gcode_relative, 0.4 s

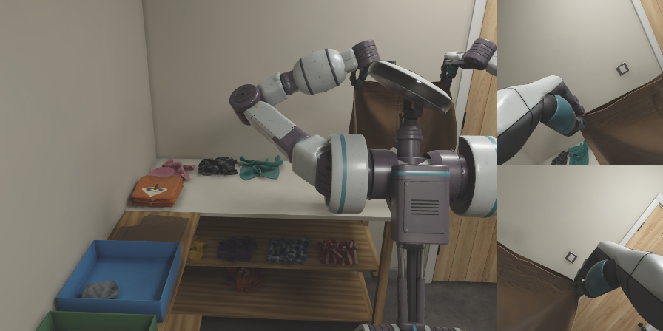R 669 -273 1385, 48 0 -88, 88 2 48, 0, tips 21 49 154, 29 68 155, 5 63 154. L 661 70 1379, 47 0 -89, -89 -2 -47, 0, tips 22 -46 154, 31 -63 155, 4 -58 154. Base. Camera -1167 392 1815, 91 6 -41, 6 -100 0

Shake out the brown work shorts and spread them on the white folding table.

T1 G91 G1 X0.0 Y0.0 Z0.0 A0.0 B0.0 C0.0 S0.2
T2 G91 G1 X0.0 Y0.0 Z0.0 A0.0 B0.0 C0.0 S0.2
M100 (base) -0.3 -0.4 0.0
